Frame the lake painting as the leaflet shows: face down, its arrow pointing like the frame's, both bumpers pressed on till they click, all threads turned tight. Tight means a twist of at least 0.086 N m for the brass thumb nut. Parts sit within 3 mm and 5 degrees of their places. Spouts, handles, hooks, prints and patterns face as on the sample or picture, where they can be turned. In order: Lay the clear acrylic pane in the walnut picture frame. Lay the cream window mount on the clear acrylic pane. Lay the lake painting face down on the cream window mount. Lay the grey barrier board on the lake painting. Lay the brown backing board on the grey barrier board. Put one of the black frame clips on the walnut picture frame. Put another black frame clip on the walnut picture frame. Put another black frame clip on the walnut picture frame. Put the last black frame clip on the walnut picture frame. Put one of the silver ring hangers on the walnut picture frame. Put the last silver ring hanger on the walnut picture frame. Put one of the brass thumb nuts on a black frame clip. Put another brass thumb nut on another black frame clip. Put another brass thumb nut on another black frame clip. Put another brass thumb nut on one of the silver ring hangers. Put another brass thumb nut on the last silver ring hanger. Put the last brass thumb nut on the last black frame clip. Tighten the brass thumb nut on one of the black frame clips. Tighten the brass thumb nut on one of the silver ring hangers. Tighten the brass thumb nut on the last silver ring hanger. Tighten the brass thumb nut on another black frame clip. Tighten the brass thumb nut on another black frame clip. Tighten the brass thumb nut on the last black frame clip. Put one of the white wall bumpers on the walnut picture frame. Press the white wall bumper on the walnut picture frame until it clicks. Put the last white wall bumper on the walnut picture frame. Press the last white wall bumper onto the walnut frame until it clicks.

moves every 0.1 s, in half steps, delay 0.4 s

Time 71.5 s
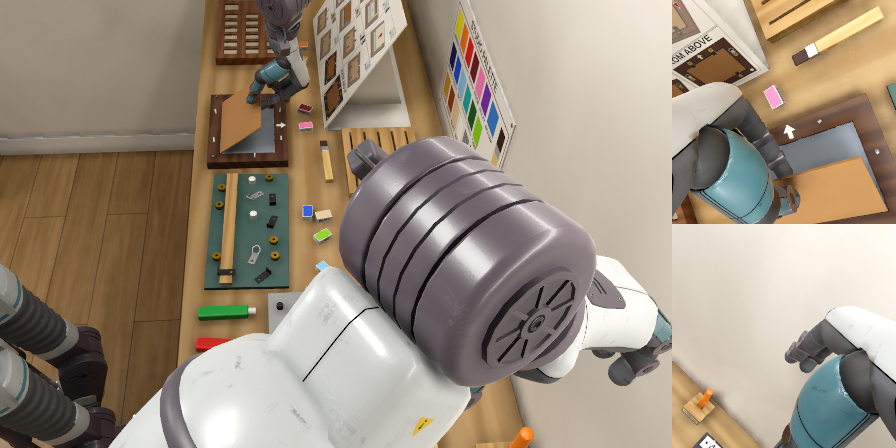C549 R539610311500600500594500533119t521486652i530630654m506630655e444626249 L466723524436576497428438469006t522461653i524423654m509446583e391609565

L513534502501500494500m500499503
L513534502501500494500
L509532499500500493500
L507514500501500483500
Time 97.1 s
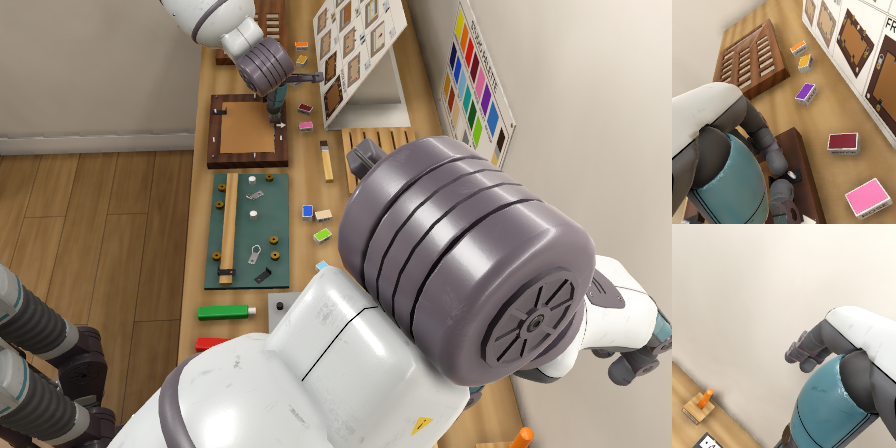C549 R539610311500600500594500533119t521486652i530630654m506630655e444626249 L472741536499600505517505402000t524458633i528430635m509444581e395631560

Lt500503500
Lt500503500
Lt500503500
hold
L500494500t500501501
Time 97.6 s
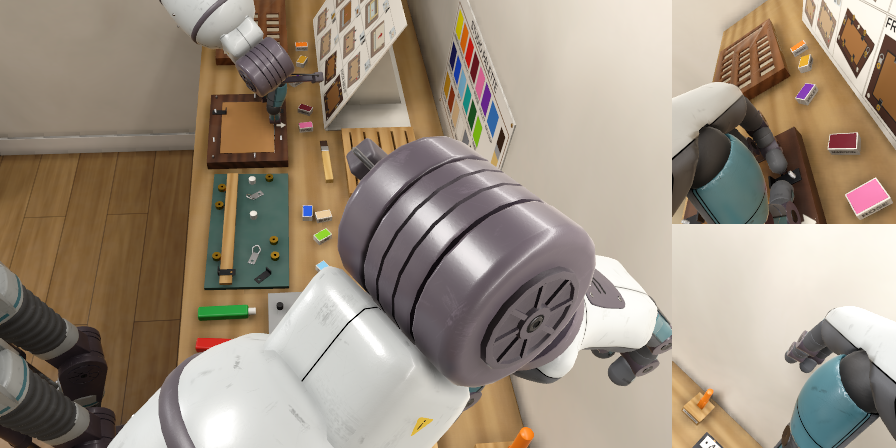C549 R539610311500600500594500533119t521486652i530630654m506630655e444626249 L472741536499600505517505402004t524460633i528427635m509444581e395631560

L500486500
L496478500t500498500i499498500m500501504
L490474499t500497500m500500507
L486480497t500497500m500501509
L486488497m500500507
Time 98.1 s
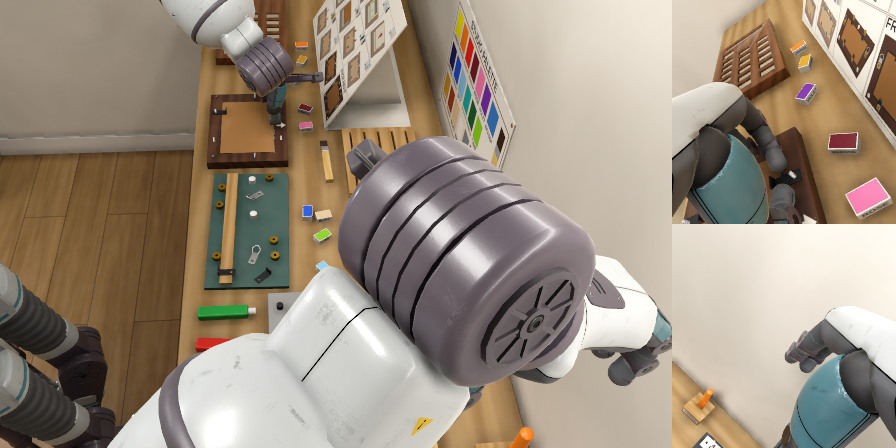C549 R539610311500600500594500533119t521486652i530630654m506630655e444626249 L472740536499600505517505402007t524463633i528426635m509444581e395631560

L492496498t500499500m500500505
hold
L500500500
Lm500500501
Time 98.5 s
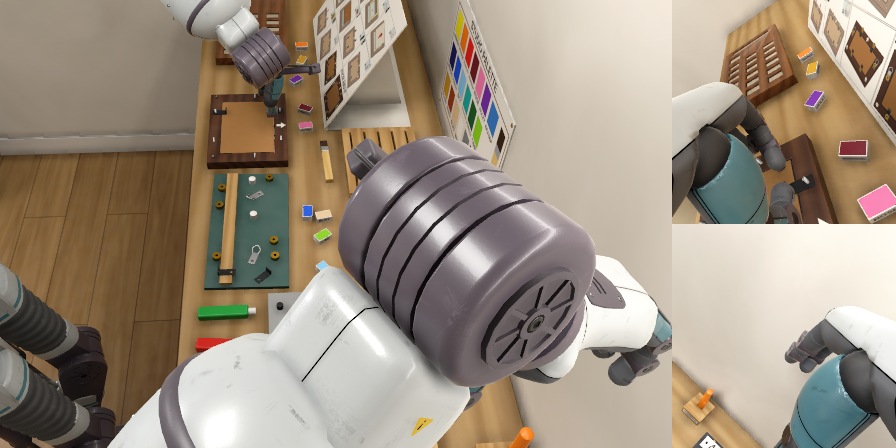C549 R539610311500600500594500533119t521486652i530630654m506630655e444626249 L470735536500600505517505402005t524460633i527424635m509445589e392628562

hold
hold
hold
L500498500
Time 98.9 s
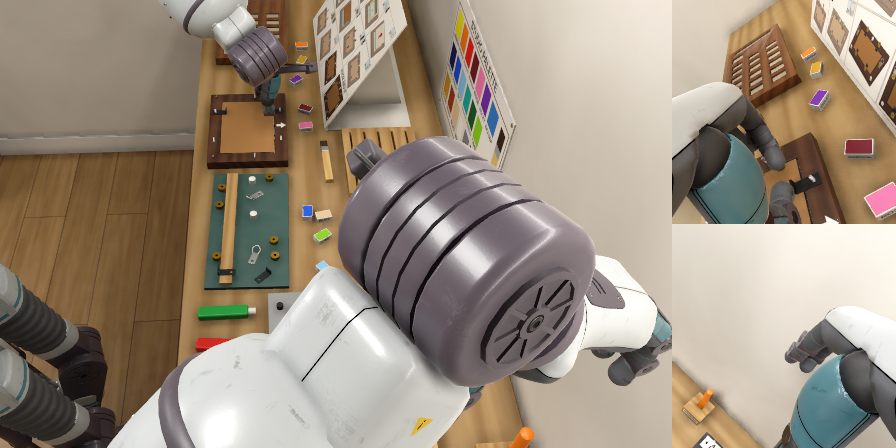C549 R539610311500600500594500533119t521486652i530630654m506630655e444626249 L469735535499600505517505402005t524460633i527424635m509445592e392628562

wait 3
L498498489498496501500
L496496474496488500500
L492492453491478501500
L490488434485470502500
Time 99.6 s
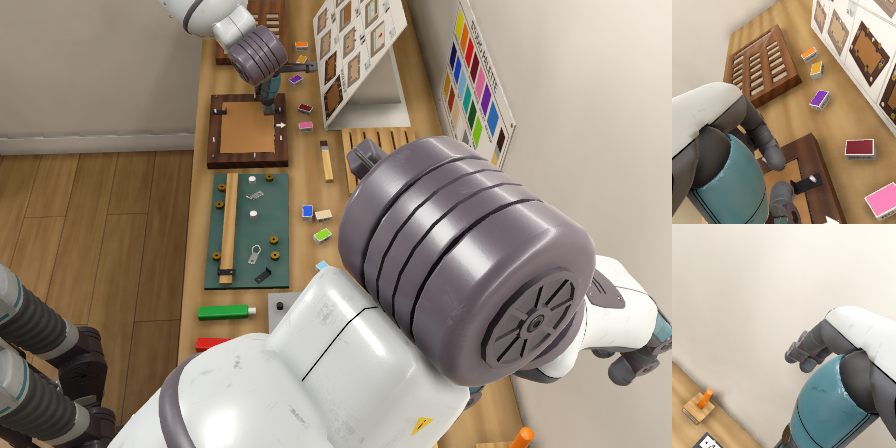C549 R539610311500600500594500533119t521486652i530630654m506630655e444626249 L469735535499600505517505402005t524460633i527424635m509445593e392628562

L489486417479462504500
L488486409474458507500e523516488
L489486406469458510500e519516488
L492486406464458510500e513518490
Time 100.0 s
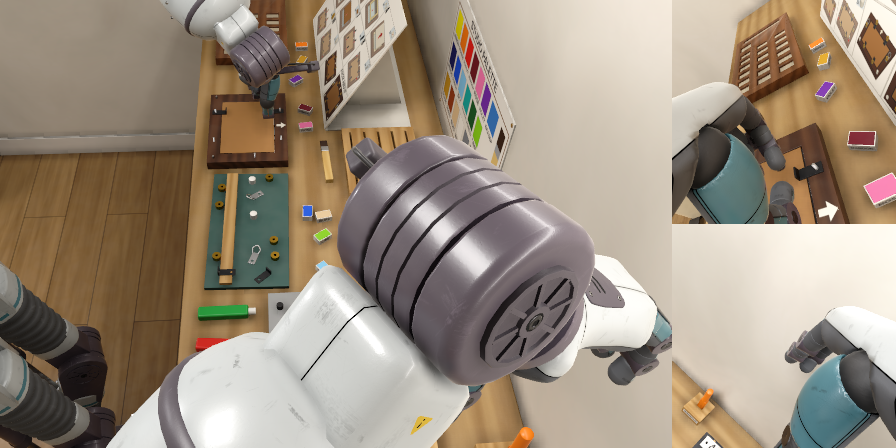C549 R539610311500600500594500533119t521486652i530630654m506630655e444626249 L468733528499600500529500404005t524460633i527424635m509445593e394630561

L492488406463458513500
L489492406467458515500
L491490402473458517500
L492490399479458520500
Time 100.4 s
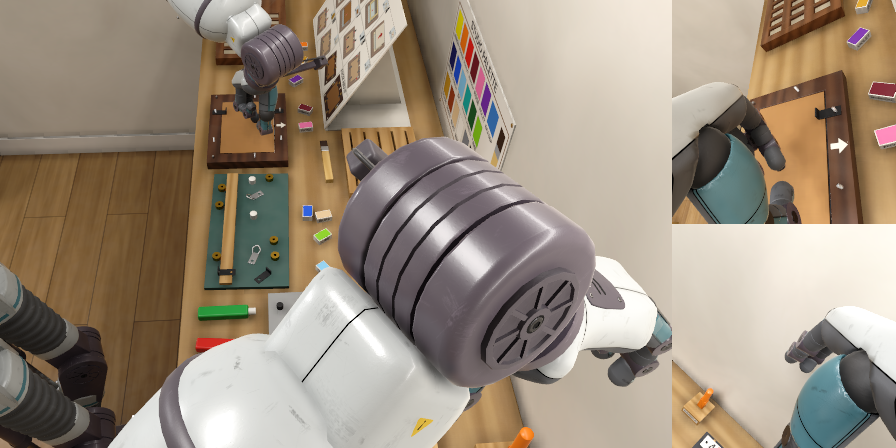C549 R539610311500600500594500533119t521486652i530630654m506630655e444626249 L465730508497598480557485419005t524460633i527424635m509445593e398634558

L494492395491458520500
L493494394502458518500
L494494391510458517500
L494496391520460518500e560526452
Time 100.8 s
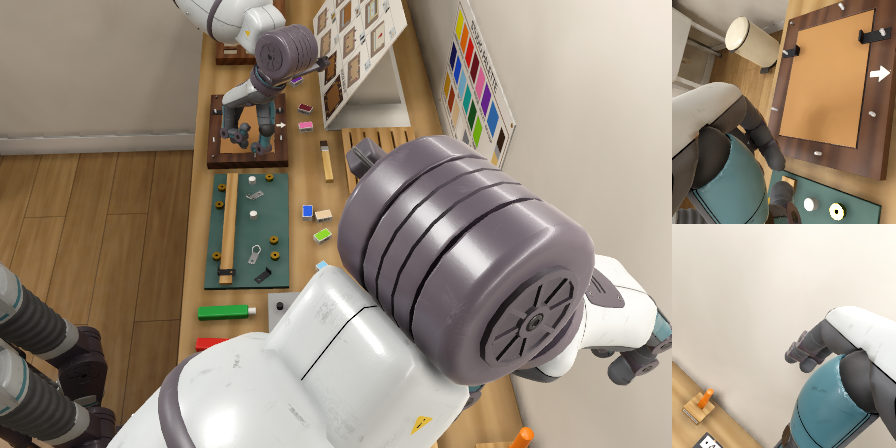C549 R539610311500600500594500533119t521486652i530630654m506630655e444626249 L462728486497591459581478446005t524460633i527424635m509445593e401641554

L493498394527460517500e567524445
L493500394529458513500e563526442
L491508393530460510500
L490510396530462507500
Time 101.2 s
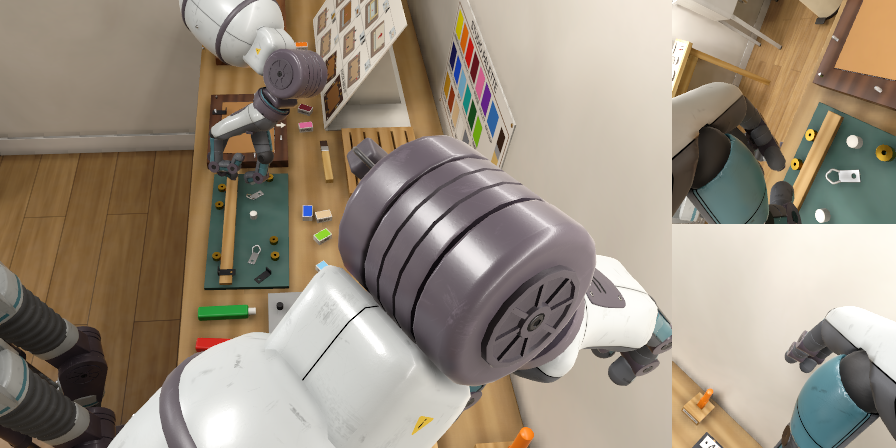C549 R539610311500600500594500533119t521486652i530630654m506630655e444626249 L461727463498593463596491474005t524460633i527424635m509445593e412648545

L487518402525468503500
L483526412520478502500
L483530431513486502500
L487528452507494500500
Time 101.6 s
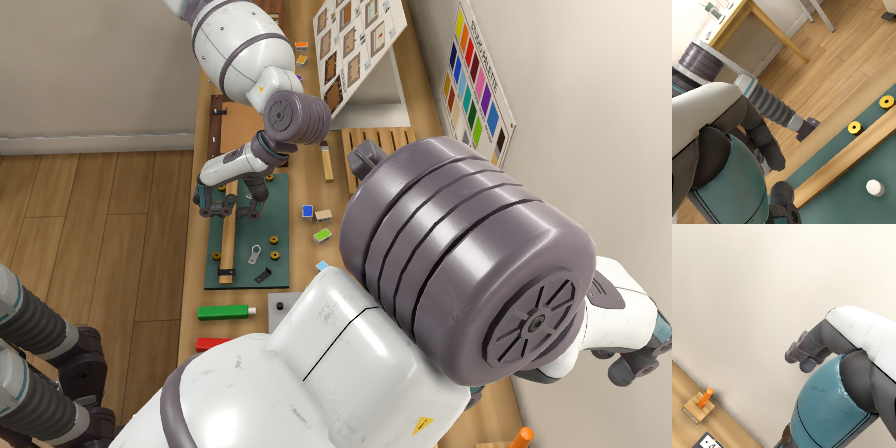C549 R539610311500600500594500533119t521486652i530630654m506630655e444626249 L459728441498599485600502503005t524460633i527424635m509445593e426654531

L493522474
L496516490
L499508498
L500502500500500500500
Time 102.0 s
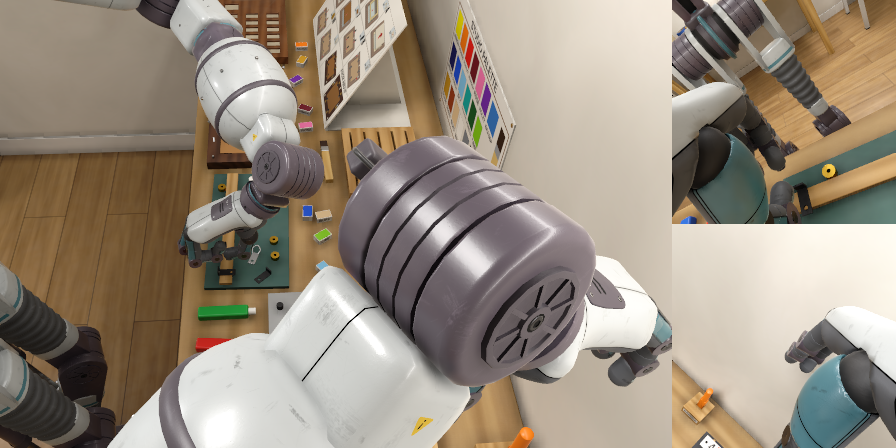C549 R539610310500600500594500533119t521486652i530630654m506630655e444626249 L455733424498600499598502519005t524460633i527424635m509445593e433660519

hold
hold
L500500500500506500500t500501500i500498500
L499500503500514500500
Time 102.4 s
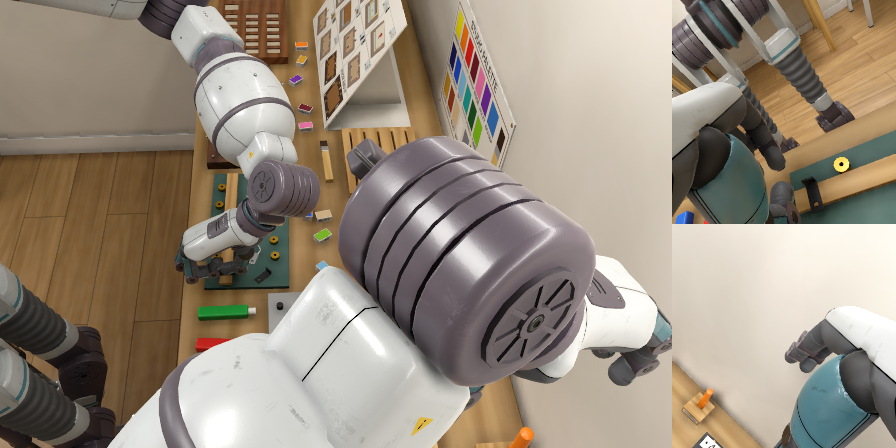C549 R539610311500600500594500533119t521486652i530630654m506630655e444626249 L454736422498600499598502519005t524460633i527424635m509445593e433661518

L499498503499524498500
L499498503499536498500t500501500
L499498503500546500500
L498498504500552500500e539474471
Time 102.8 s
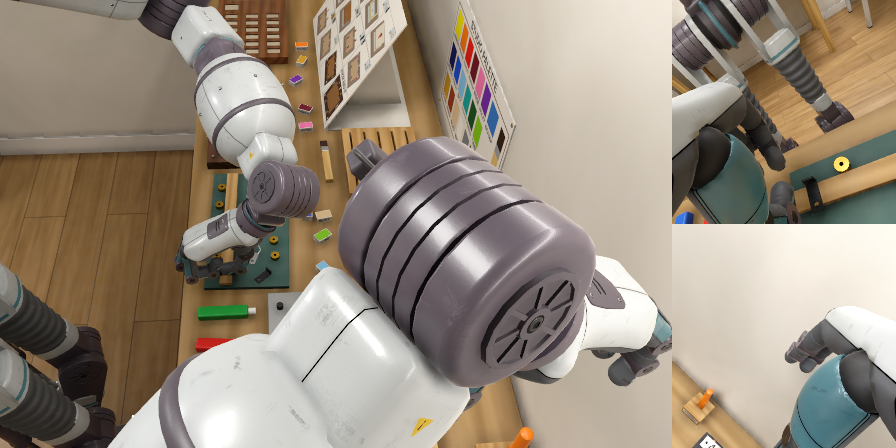C549 R539610311500600500594500533119t521486652i530630654m506630655e444626249 L454736422498600500599502516005t524460633i527423635m509445593e434661517

L499498503499556498500e553448472
L499498503501556497500e556440468
L500498504502556499500e558432464
L499498506502556499500e549442465
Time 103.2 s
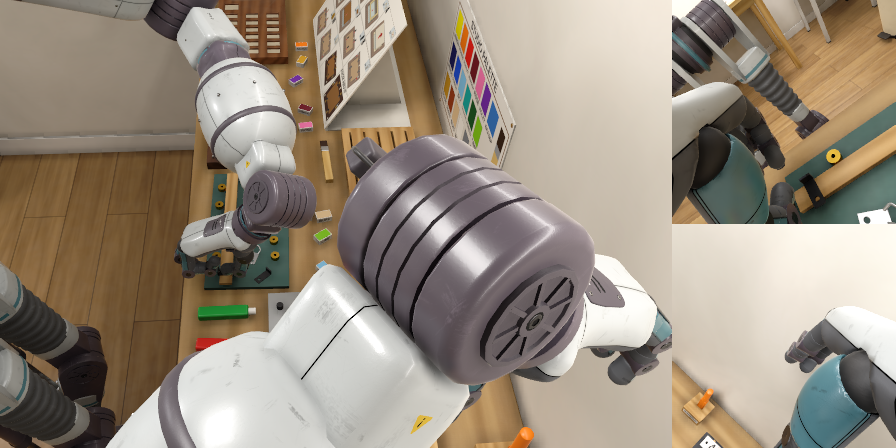C549 R539610311500600500594500533119t521486652i530630654m506630655e444626249 L454736423499600499599501486007t524461633i527422635m509445593e440657513

L499498506502554499500
L499500506503554501500
L499500506504554500500
L499500506506552501500
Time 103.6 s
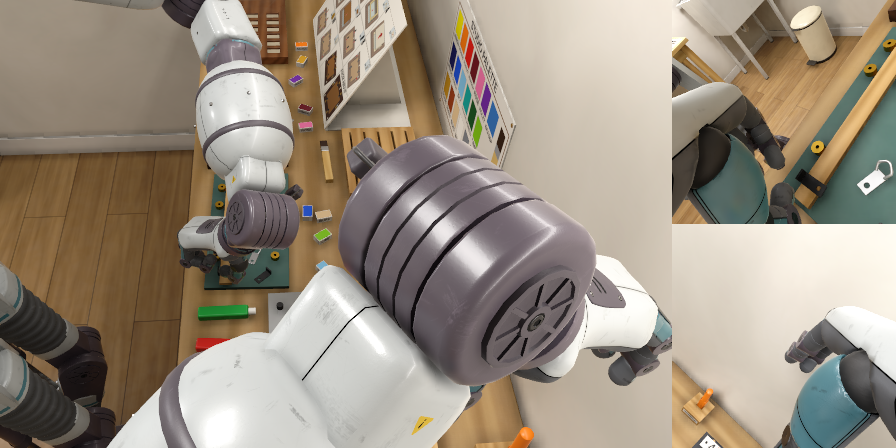C549 R539610311500600500594500533119t521486652i530630654m506630655e444626249 L454735424500600499584500446007t524461633i527422635m509445593e452644505

L500502504506544501500
L499502506504534502500
L499502506504520502500
L499502503503510501500
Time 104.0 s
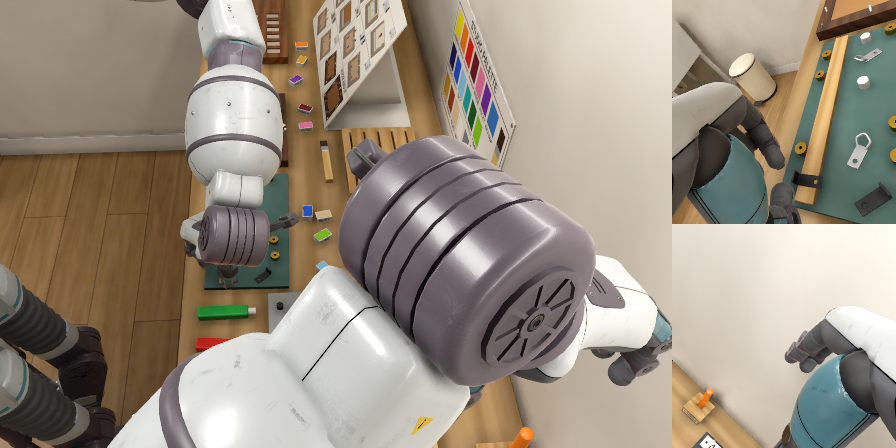C549 R539610311500600500594500533119t521486652i530630654m506630655e444626249 L454735425499600501555501417007t524461633i527422635m509445593e457639499

hold
L498500501
hold
hold
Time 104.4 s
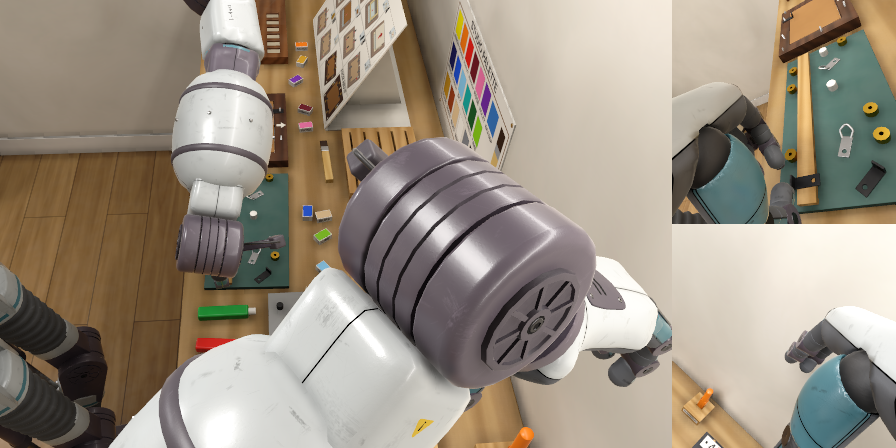C549 R539610311500600500594500533119t521486652i530630654m506630655e444626249 L454736426498600504536504407007t524461633i527422635m509445593e459636496

L501502502
L505506504
L510510508
L512514509
L511516507500498500500
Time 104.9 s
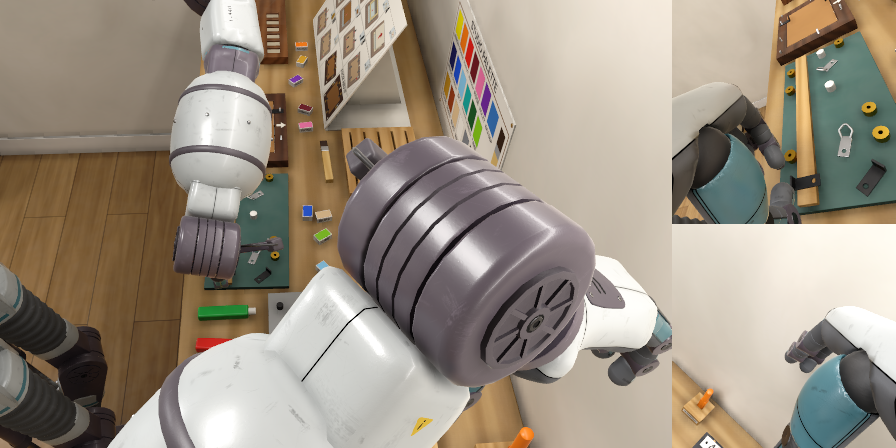C549 R539610311500600500594500533119t521486652i530630654m506630655e444626249 L454736427498600504535505406007t524461633i527422635m509445593e459637496

L507518503
L503520501
L500518500
L500510500
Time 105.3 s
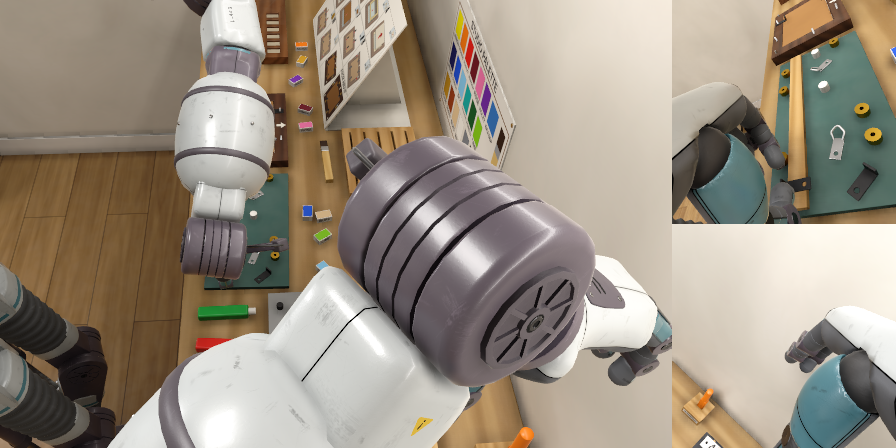C549 R539610311500600500594500533119t521486652i530630654m506630655e444626249 L456739428498600505535505407007t524461633i527422635m509445593e458637497

hold
hold
Lt500499500i500501500
Lt500495500i500505500
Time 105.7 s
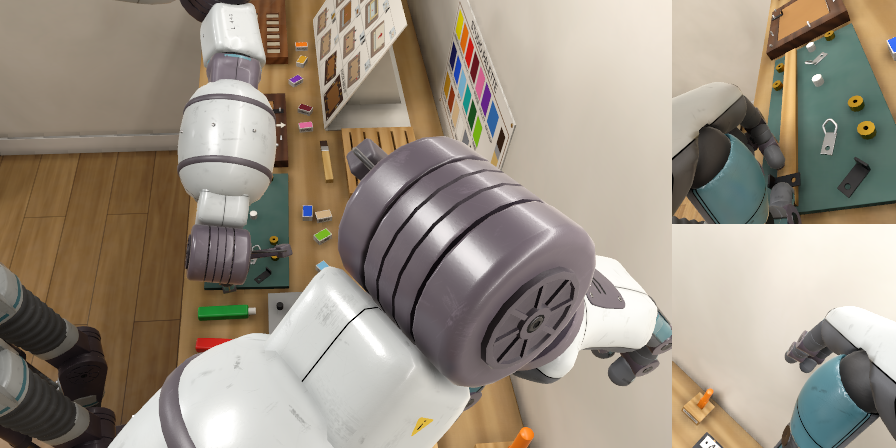C549 R539610311500600500594500533119t521486652i530630654m506630655e444626249 L456742428498600504536505407007t524461633i527422635m509445593e458639496

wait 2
Lt500498501i500504501
L500500500t500498501i500504501
Lt500498500i500504500
Lt500500499i500501499
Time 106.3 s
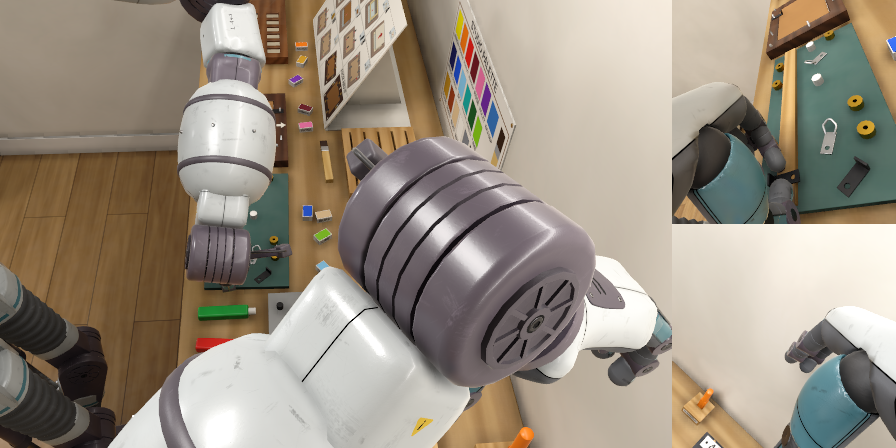C549 R539610311500600500594500533119t521486652i530630654m506630655e444626249 L456742428498600504536505407000t524456633i527427635m509445593e458639496

L500504500t501498498i501502498m500500496
L500502500
Lt501496499i501504499
Lm500500496
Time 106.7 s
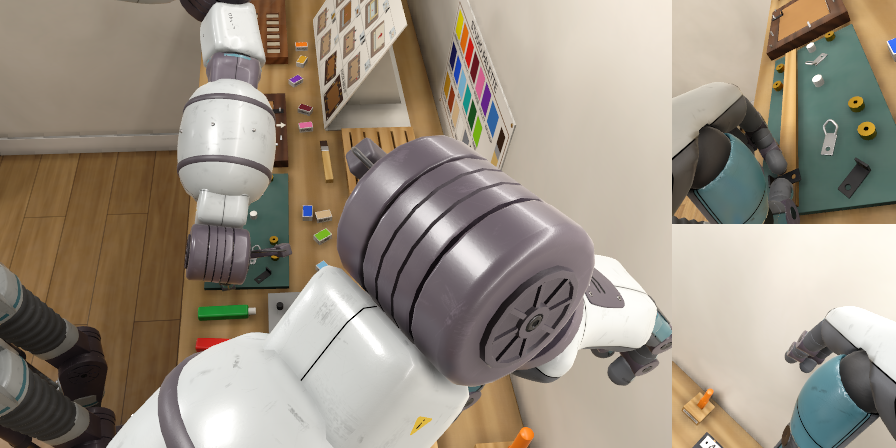C549 R539610311500600500594500533119t521486652i530630654m506630655e444626249 L456742428498600504536505407000t524456634i527428636m509445593e458639496

Lm500500496
Lm500500496
Lm500500496
hold
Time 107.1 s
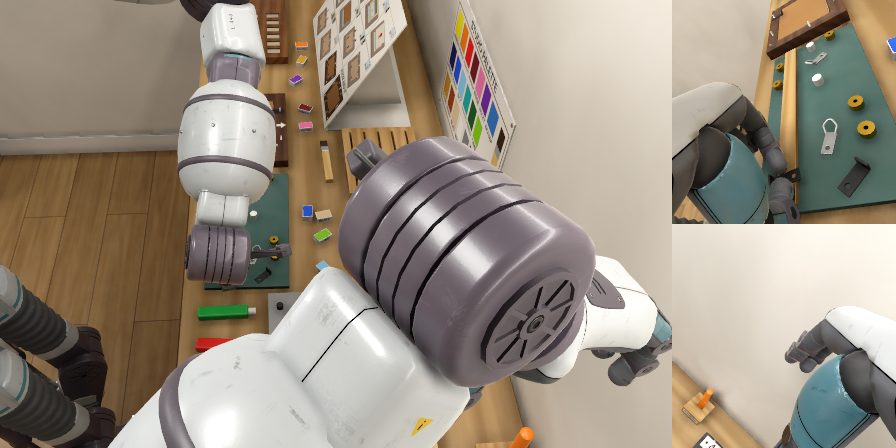C549 R539610311500600500594500533119t521486652i530630654m506630655e444626249 L456742428498600504536505407000t525456633i527428635m509445588e458639496

L500498500m500500497
L500494500
L501486502
L504478507
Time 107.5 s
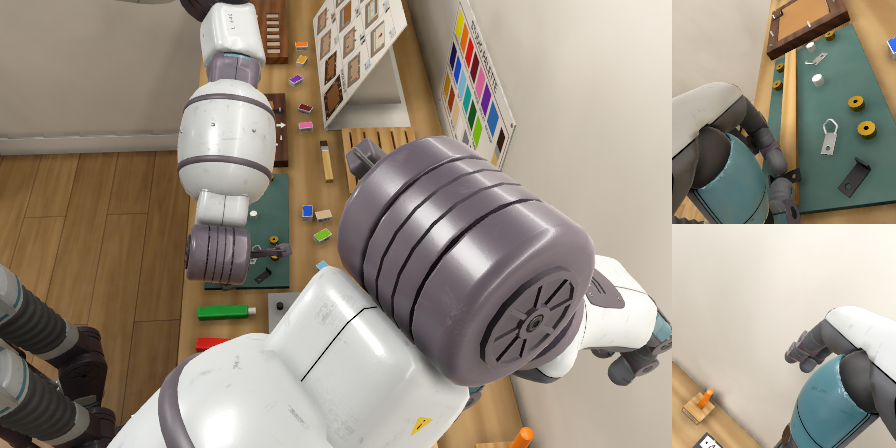C549 R539610311500600500594500533119t521486652i530630654m506630655e444626249 L456742428498600504536505407000t525456633i527429636m509445583e458639496

L512472523498502504500
L519470542494504509500
L529474567485504514500
L537480587478504521500
